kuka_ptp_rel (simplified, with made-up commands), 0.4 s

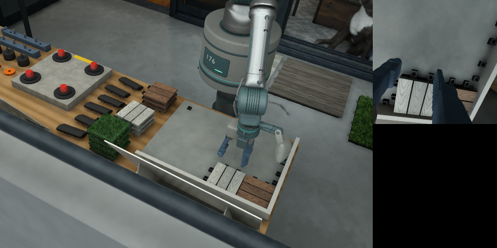R joints -40 57 78 7 43 19, 522 445 54, -4 7 -100, -28 96 8, 66. Torso joints 282. Base. Camera 1240 804 919, -55 -48 -68, -71 70 8

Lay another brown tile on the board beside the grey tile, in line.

PTP_REL {A1 4.59, A2 -9.67, A3 15.60, A4 0.91, A5 -5.67, A6 -6.23}
